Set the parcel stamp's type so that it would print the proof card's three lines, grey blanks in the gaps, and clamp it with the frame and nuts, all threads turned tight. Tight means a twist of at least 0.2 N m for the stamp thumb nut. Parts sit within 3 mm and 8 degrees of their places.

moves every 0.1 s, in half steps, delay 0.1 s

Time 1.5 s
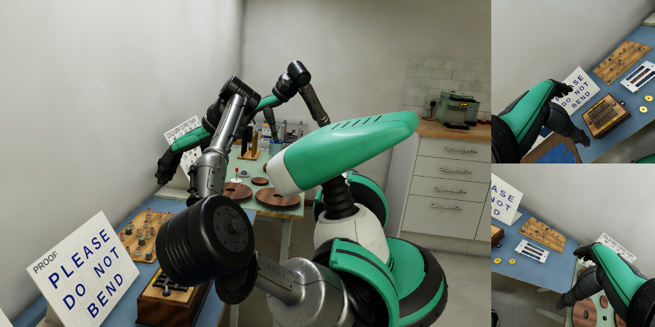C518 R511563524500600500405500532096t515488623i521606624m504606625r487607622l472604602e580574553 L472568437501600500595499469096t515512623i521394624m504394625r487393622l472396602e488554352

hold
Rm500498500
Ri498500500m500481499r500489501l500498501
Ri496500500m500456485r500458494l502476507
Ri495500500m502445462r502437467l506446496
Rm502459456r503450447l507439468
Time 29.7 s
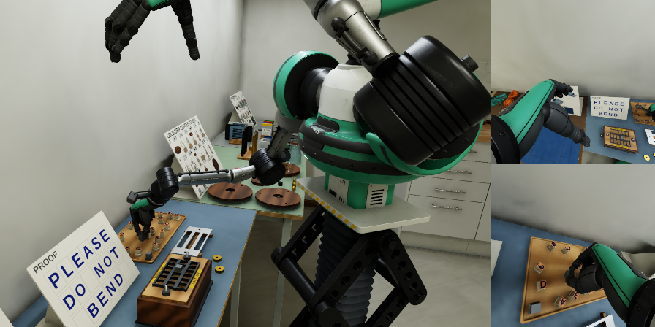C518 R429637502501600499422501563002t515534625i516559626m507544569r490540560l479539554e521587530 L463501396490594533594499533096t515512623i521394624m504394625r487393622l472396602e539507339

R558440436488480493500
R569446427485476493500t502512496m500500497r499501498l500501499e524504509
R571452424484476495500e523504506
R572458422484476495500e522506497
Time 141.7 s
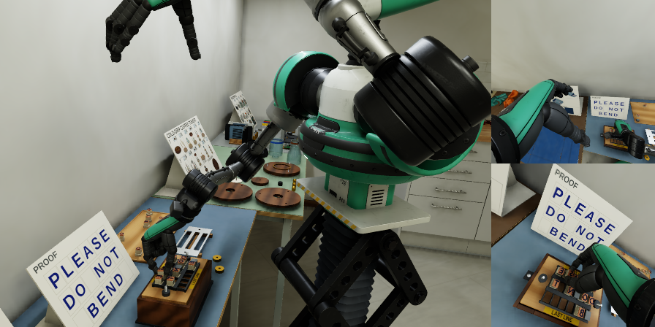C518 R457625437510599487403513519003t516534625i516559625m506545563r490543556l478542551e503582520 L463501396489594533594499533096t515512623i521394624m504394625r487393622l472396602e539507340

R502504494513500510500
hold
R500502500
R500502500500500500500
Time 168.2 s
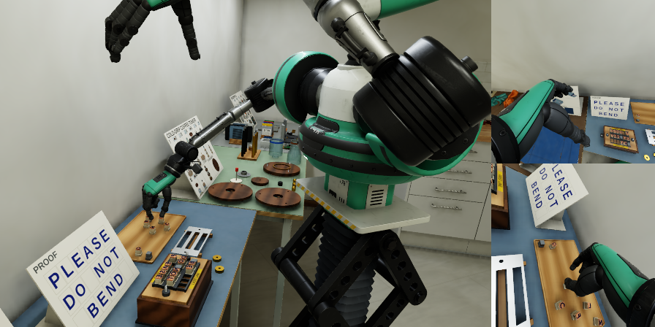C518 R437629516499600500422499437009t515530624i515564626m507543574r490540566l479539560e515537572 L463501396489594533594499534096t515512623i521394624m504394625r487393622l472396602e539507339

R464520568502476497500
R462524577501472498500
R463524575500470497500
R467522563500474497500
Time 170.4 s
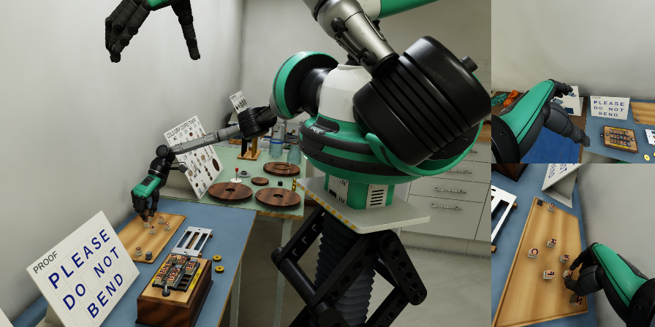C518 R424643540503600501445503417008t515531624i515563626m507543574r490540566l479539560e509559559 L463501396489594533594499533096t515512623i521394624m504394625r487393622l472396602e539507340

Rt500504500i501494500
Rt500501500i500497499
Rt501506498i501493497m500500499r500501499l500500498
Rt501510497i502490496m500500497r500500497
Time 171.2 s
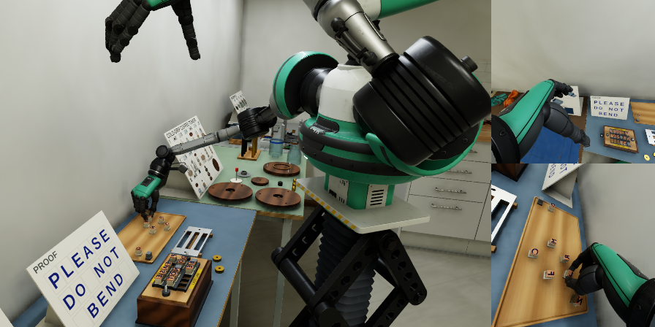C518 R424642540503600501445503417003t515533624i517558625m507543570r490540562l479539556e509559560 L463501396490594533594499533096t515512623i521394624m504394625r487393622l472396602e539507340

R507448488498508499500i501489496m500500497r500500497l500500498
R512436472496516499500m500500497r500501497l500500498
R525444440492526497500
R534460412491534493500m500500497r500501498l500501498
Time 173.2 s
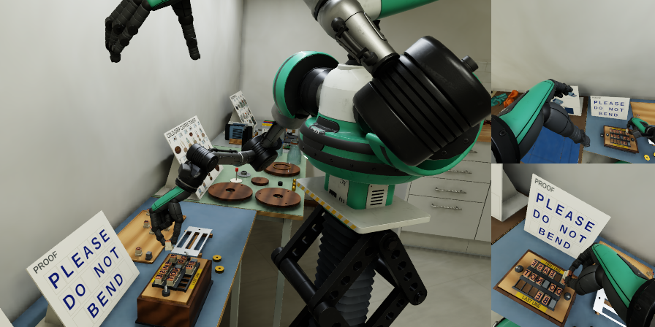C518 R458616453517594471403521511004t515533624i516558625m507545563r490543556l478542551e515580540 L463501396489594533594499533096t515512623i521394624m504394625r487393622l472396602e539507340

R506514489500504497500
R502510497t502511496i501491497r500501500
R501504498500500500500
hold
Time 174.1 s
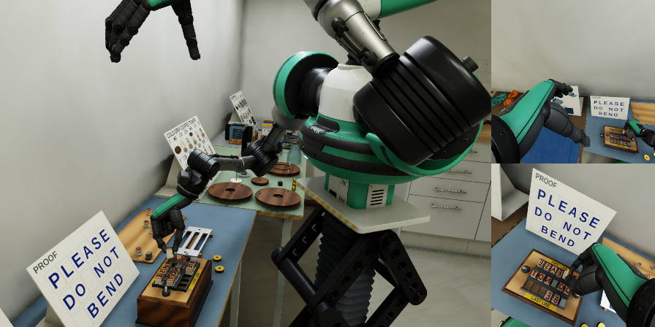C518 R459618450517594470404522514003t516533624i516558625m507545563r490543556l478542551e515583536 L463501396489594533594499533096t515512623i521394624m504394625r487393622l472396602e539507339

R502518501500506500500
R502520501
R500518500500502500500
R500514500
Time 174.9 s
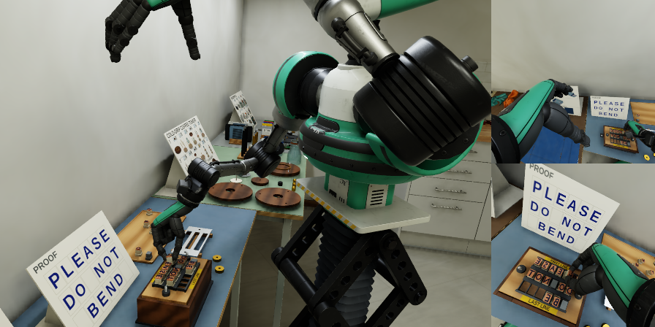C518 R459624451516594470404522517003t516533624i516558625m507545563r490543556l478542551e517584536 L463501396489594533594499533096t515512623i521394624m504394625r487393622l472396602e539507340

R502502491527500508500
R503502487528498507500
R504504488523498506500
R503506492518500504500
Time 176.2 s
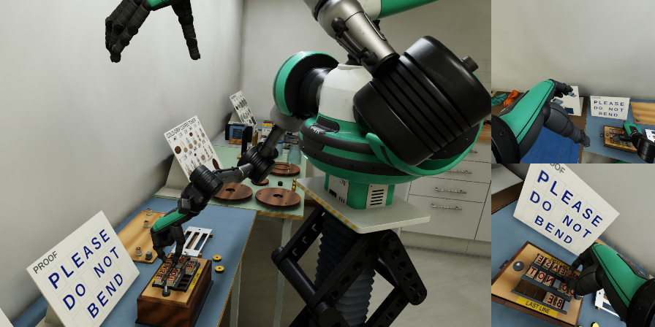C518 R459625450511599493403512520006t515532624i516559626m507545563r490543556l478542551e512585526 L463501396489594533594499533096t515512623i521394624m504394625r487393622l472396602e539507340

Ri500502500
hold
hold
hold
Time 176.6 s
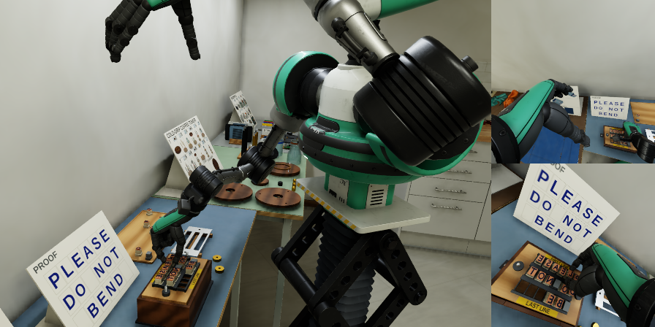C518 R459625450511599493403512520008t515530624i516561626m507545563r490543556l478542551e512585526 L463501396489594533594499533096t515512623i521394624m504394625r487393622l472396602e539507340

hold
R499498502t501499500
R496498502e492496504
Rm500500501
R497498500i500502500m500500502r500499502l500499501
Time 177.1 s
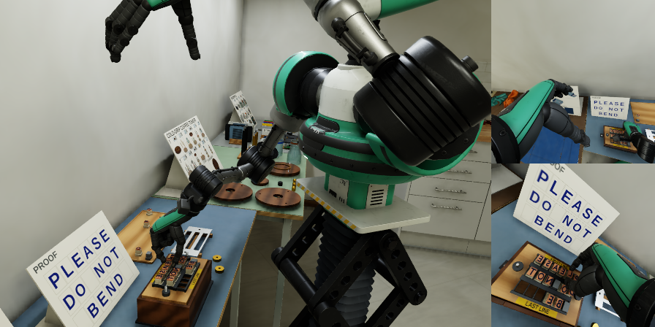C518 R459625450511599493403512520009t516529624i516562626m507545563r490543556l478542551e511585526 L463501396489594533594499533096t515512623i521394624m504394625r487393622l472396602e539507340

R498490499t500501500
R500478500t499501500
R497470510500496500500l500500501
R489464530499490502500m500499503r500500502l501500502
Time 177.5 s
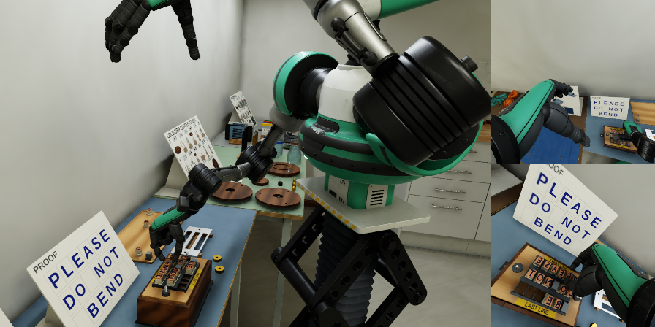C518 R459623450511599493403512520010t516530624i516564626m507544565r490542558l478541552e511585526 L463501396489594533594499533096t515512623i521394624m504394625r487393622l472396602e539507340

R480472558499484502500m500499505r500499505l500500503
R470486586499476504500m499500504r500500504l500500503
R465496602499470504500m499501504r500500503l500500503e512434614
R462502608499466504500m499501504r500500502
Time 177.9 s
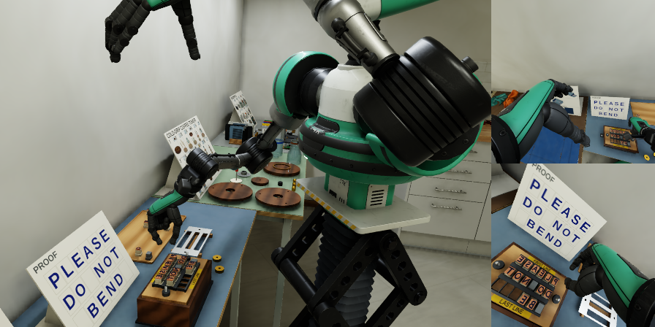C518 R454618461510599494401510509009t515530624i516564626m507544569r490542562l478541555e511579539 L463501396489594533594499533096t515512623i521394624m504394625r487393622l472396602e539507340

R462508608499466504500i499500500m500500502l500500502
R462514608499468504500m500500502r500500502
R461518607501468506500m500500502r500499501
R461522604501468506500r500499501l501499501
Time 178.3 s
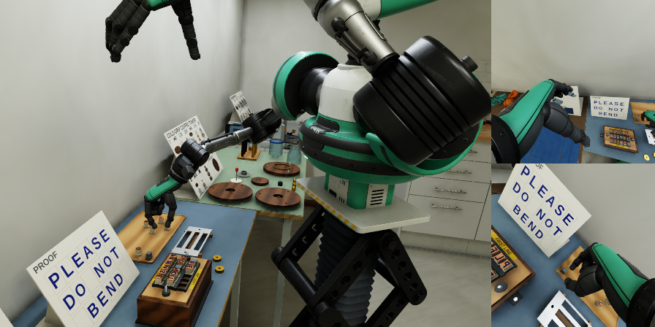C518 R445620488508600496402508480010t515530624i515564626m506544572r490542564l478541558e515554565 L463501396489594533594499533096t515512623i521394624m504394625r487393622l472396602e539507339

R461526604499468504500r500499501
R461526604499468504500m500500501
R462522600499470504500t500499501l500499501
R465520592499472504500
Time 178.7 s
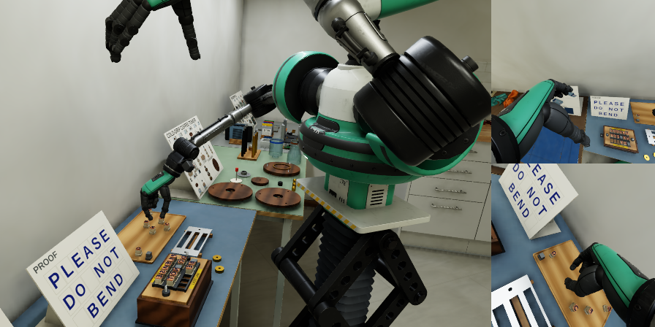C518 R438625508507600498409505460010t515530624i515564626m506544574r490540565l479540559e514539571 L463501396489594533594499533096t515512623i521394624m504394625r487393622l472396602e539507339

R468520585501474506500
R468520582502476504500
R471520582502476504500e512546494
R470520583500474503500
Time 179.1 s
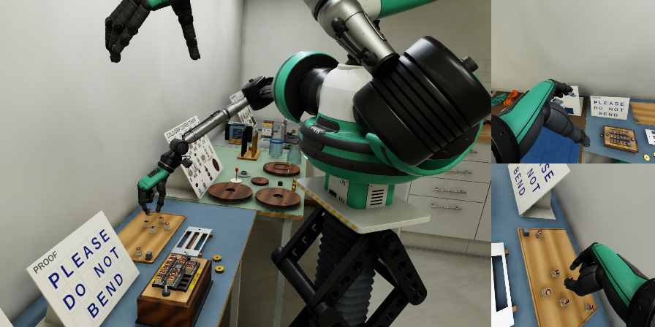C518 R431630527505600499418504443011t515529625i515564626m506544574r490540566l478539560e512536571 L463501396489594533594499533096t515512623i521394624m504394625r487393622l472396602e539507339

R472524590502472501500
R470520583502472504500
R476518568502478504500
R483514553503484502500
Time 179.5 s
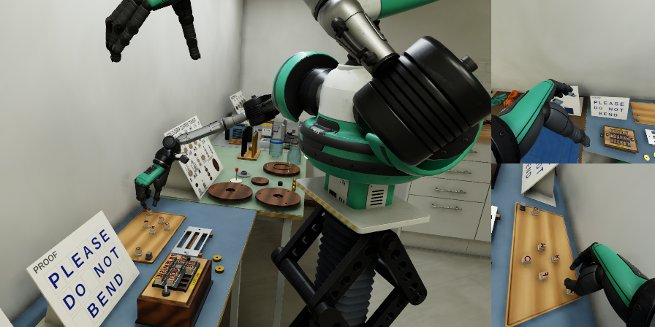C518 R424634546503600499431502428011t515529625i515564626m506544574r490540566l478539560e513551566 L463501396489594533594499533096t515512623i521394624m504394625r487393622l472396602e539507340

R490510535503490500500
R495506519
R498502509
R499500504502500501500
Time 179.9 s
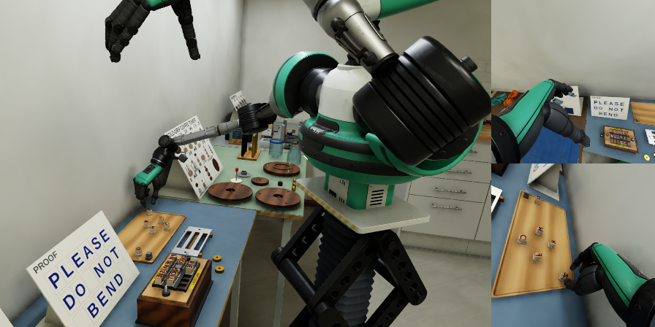C518 R422637554503600500437502422011t515529625i515564626m506544574r490540566l478539560e508556561 L463501396489594533594499533096t515512623i521394624m504394625r487393622l472396602e539507340

hold
hold
hold
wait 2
R500506497500498500500
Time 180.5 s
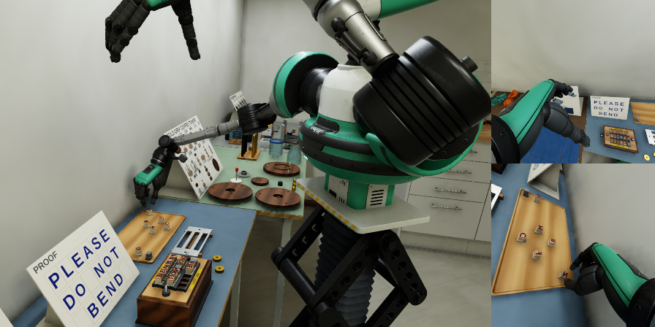C518 R421637554502600501437502422011t515529625i515564626m506544574r490540566l478539560e508556561 L463501396490594533594499533096t515512623i521394624m504394625r487393622l472396602e539507340

R502516494501496498500
R502522494
R502524497
R501518498
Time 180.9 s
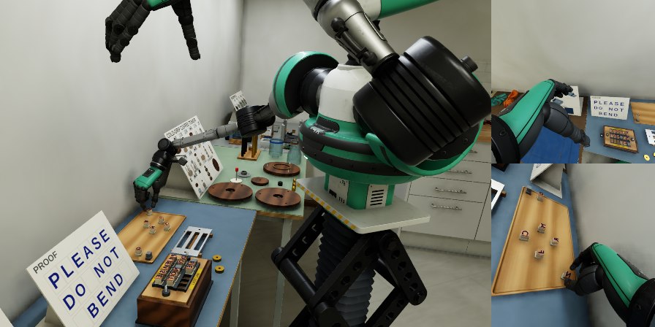C518 R422640553503600501438503421011t515529625i515564626m506544574r490540566l478539560e507558559 L463501396489594533594499533096t515512623i521394624m504394625r487393622l472396602e539507340

R501512498t500504500i501496500
R500506500t500506500i501494500
Rt500506500i501494500
Rt500506500i500494500
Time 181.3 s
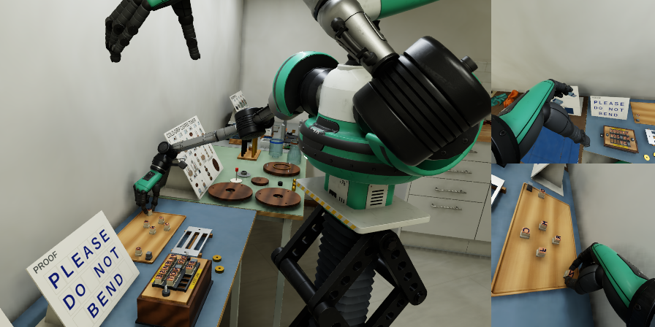C518 R422643553503600501438503421005t515533625i516560626m506544574r490540566l478539560e506559557 L463501396489594533594499533096t515512623i521394624m504394625r487393622l472396602e539507340

Rt500504498i500495498
Rt501508497i501491497m500500498r500500498l501501498
Rt501513495i502488495m500500497r500500497
Rl501501497
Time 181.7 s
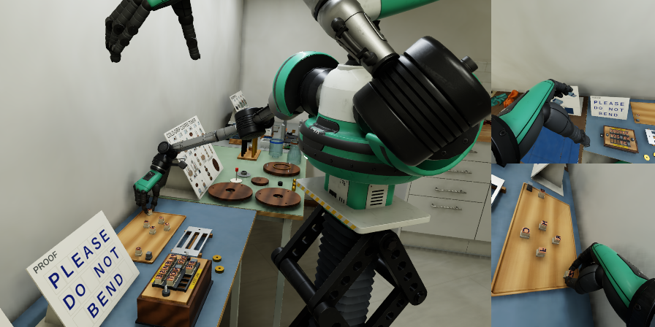C518 R422643553503600501438503421004t515533624i516559626m506544573r490540565l479539558e506559557 L463501396489594533594499533096t515512623i521394624m504394625r487393622l472396602e539507340

R500496500i502488496m500500497r500500497
R501484498m500500497r500500497l500500498
R500470497m500500497r500500497l500500498
R501462483500502500500
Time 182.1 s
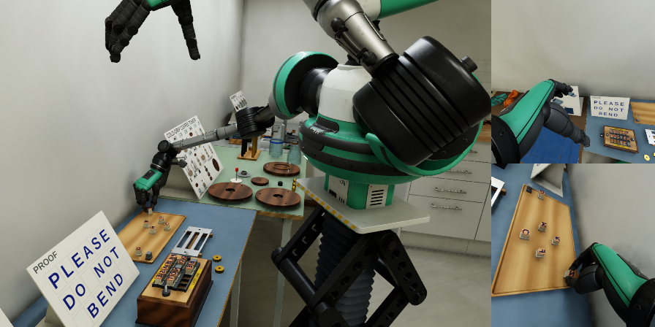C518 R422640553503600501438503421003t515534624i516559626m506544569r490540561l479540555e507558559 L463501396490594533594499533096t515512623i521394624m504394625r487393622l472396602e539507340

R501460460499506502500m500500497r500500497l500501498
R503466426498512503500e521464532
R507472395496516502500m500500497r500501497l500501498
R510478378494518501500
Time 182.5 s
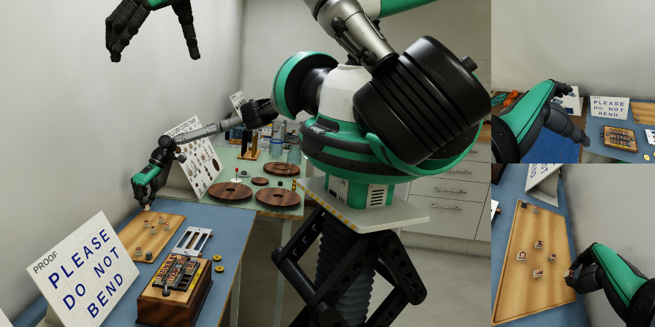C518 R422632538501600500432501426003t515534624i516559626m506545566r490541558l478541553e511550566 L463501396489594533594499533096t515512623i521394624m504394625r487393622l472396602e539507340

R511482373495520503500m500500497l500501498
R518484374495524503500r499501499
R527484376492526504500
R535484382491528505500
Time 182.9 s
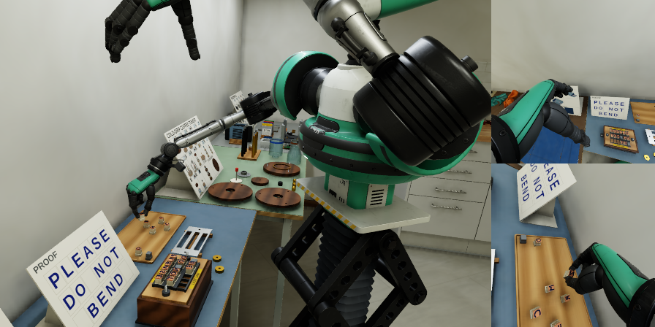C518 R425630514499600498422498437003t515534624i516559626m506545564r490542556l478542551e511547567 L463501396490594533594499533096t515512623i521394624m504394625r487393622l472396602e539507339

R544486387491530505500e524550489
R554484397491532505500e543572481
R564480407489536507500
R570472415488538508500
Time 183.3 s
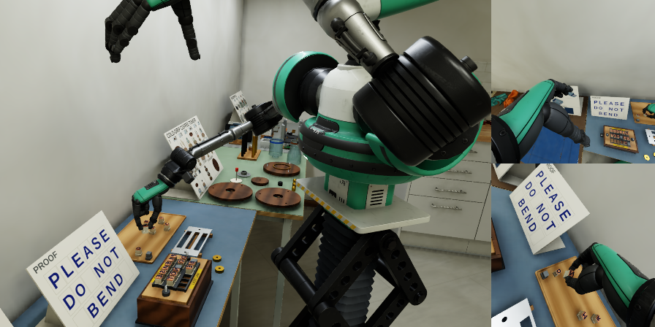C518 R435626490494599492411491456003t515534624i516559626m506545563r490542556l478542551e516556565 L463501396490594533594499533096t515512623i521394624m504394625r487393622l472396602e539507340

R576470420488538508500
R576466420487536507500
R574466416487534507500
R572472409487534507500e557574412
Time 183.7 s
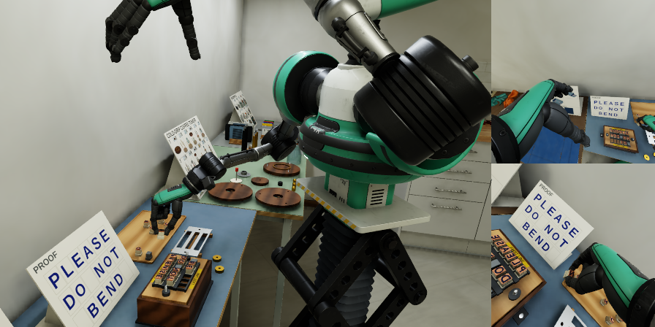C518 R451619472484598485403482484003t515534624i516559626m506545563r490542556l478542551e531574554 L463501396490594533594499533096t515512623i521394624m504394625r487393622l472396602e539507339

R569480404488532506500
R562488403488528503500
R558498408488526503500
R551506420490520503500
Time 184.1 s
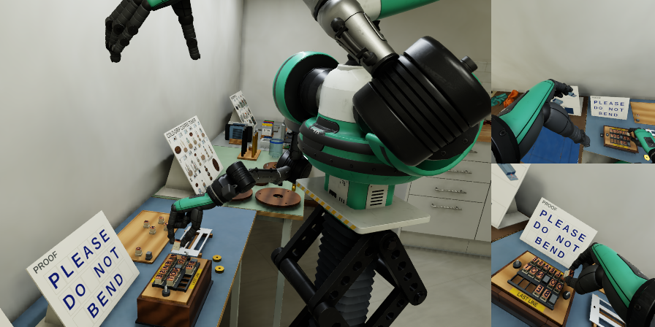C518 R467615449476595479403478512003t515534624i516559626m506545563r490542556l478542551e546591528 L463501396490594533594499533096t515512623i521394624m504394625r487393622l472396602e539507340

R540512437493514502500e525514440
R524514460494510501500e511506467
R511514480e504502485
R502510494
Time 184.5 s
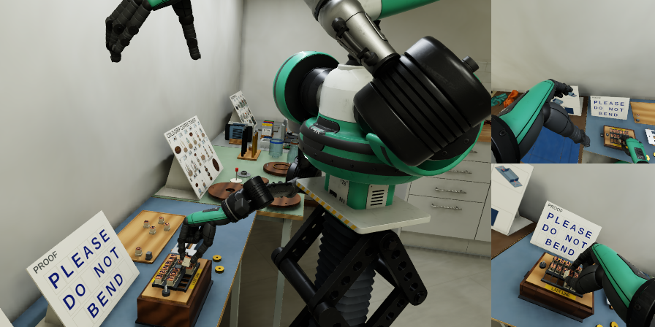C518 R473617440473594478405477520003t515534624i516559626m506545563r490542556l478542551e549593520 L463501396489594533594499533096t515512623i521394624m504394625r487393622l472396602e539507340

R501506498
R500502500500500500500
hold
hold
hold
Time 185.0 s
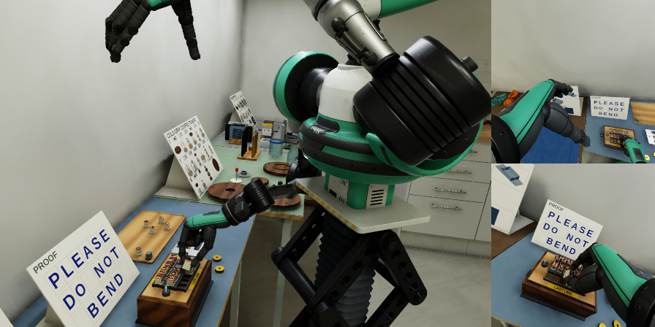C518 R473618439473594478405478520003t515534624i516559626m506545563r490542556l478542551e550593519 L463501396489594533594499533096t515512623i521394624m504394625r487393622l472396602e539507340

hold
R501508498498504499500e496500499
R500516497496508499500t502511497m500501499r500501500e491502498
R498520496e486502502
R498518499e482500506
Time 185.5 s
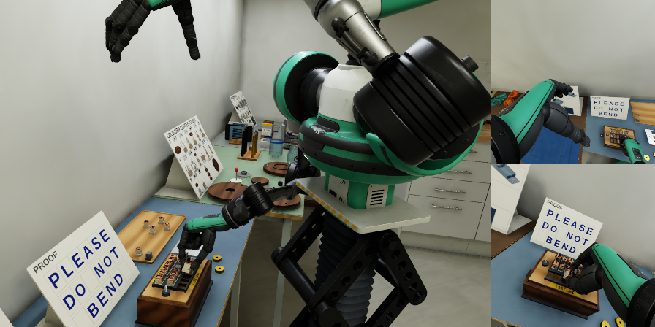C518 R473620439473593477405478524003t515534624i516559626m506545563r490542556l478542551e549593519 L463501396489594533594499533096t515512623i521394624m504394625r487393622l472396602e539507340

R500514500e488500506
R500510500e496500502
R505506504
R506502505501500498500
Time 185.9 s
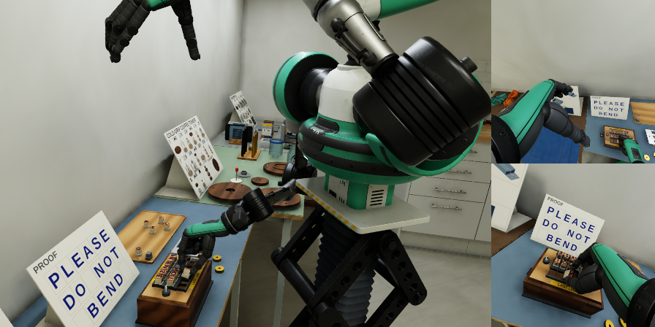C518 R473623438473593477405478524004t515534624i516559626m506546563r490543556l478542551e547593520 L463501396490594533594499533096t515512623i521394624m504394625r487393622l472396602e539507340

R502502501512502492500
R495500493521502483500e467508461
R492504491523500477500e447508463
R492504491519500479500e445504469
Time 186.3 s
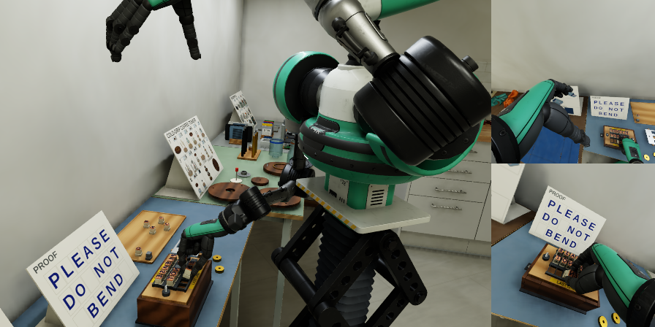C518 R473624439480597487404484523004t516534624i516559626m506546563r490543556l478542551e544594517 L463501396489594533594499533096t515512623i521394624m504394625r487393622l472396602e539507340

R493504492516500487500e456502478
R497502495511500496500e470500486
R500502497506500499500
hold
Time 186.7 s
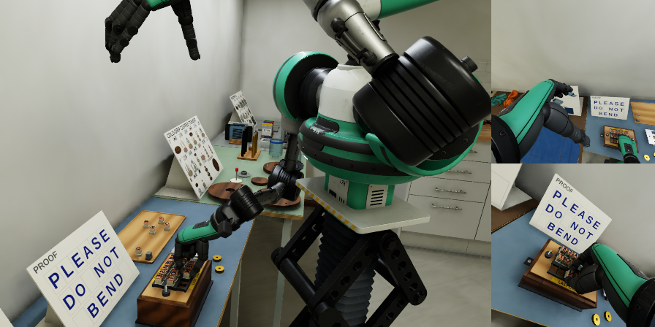C518 R472625438488599497403489522004t515534624i516558626m506546563r490543556l478542551e535594512 L463501396489594533594499533096t515512623i521394624m504394625r487393622l472396602e539507340

hold
hold
Rt501506498i501494498
Rt500501500i500500501
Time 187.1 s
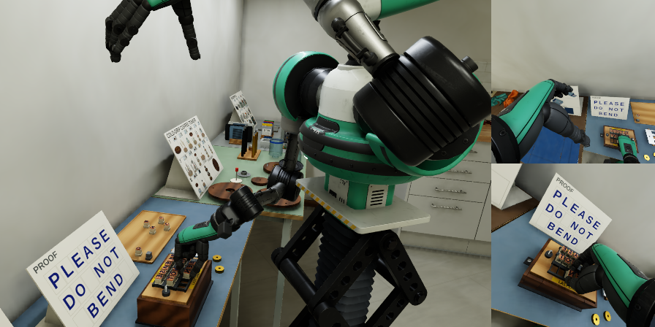C518 R472625438488599497403489522004t515534624i516559626m506546563r490543556l478542551e534594512 L463501396489594533594499533096t515512623i521394624m504394625r487393622l472396602e539507340

Rt500499500i500501500
Rt500498500i500501499
Rt500497500i500501499
Rt500497500i499503500
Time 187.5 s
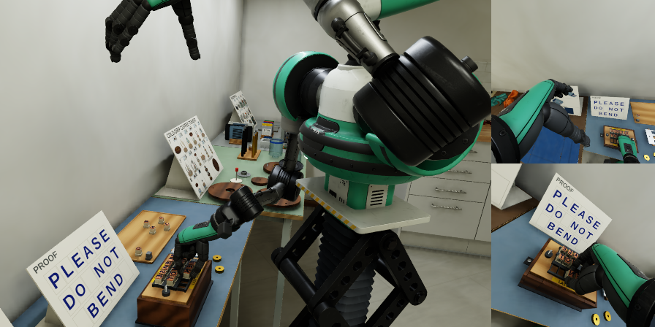C518 R472625438488599497403489522007t515531625i516560625m506546562r490543556l478542551e534594512 L463501396489594533594499533096t515512623i521394624m504394625r487393622l472396602e539507340

Rt500497500i499505500
Rt500499500i499505500
Ri499506501
Ri499506501
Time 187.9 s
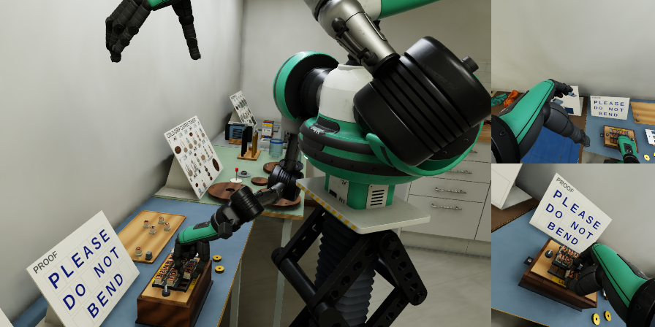C518 R472625437488599497403489522010t515529625i516561625m506546562r490543556l478542551e535594512 L463501396489594533594499533096t515512623i521394624m504394625r487393622l472396602e539507340

Ri499506501
R499500502i499506501
R500500500i499507501
R502498501
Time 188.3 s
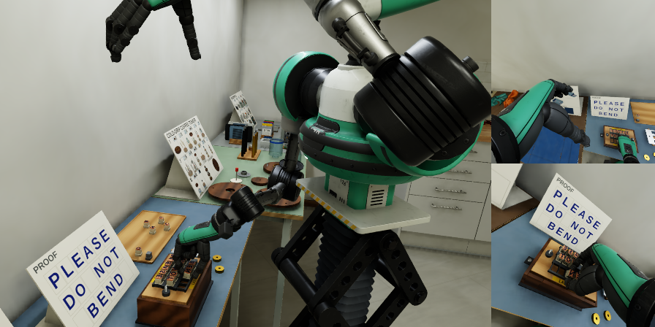C518 R473625437488599497403489522010t515529625i515563625m506546562r490543556l478542551e535594512 L463501396489594533594499533096t515512623i521394624m504394625r487393622l472396602e539507340

R502498501
R500498500
R500490500i499505501
R499478502
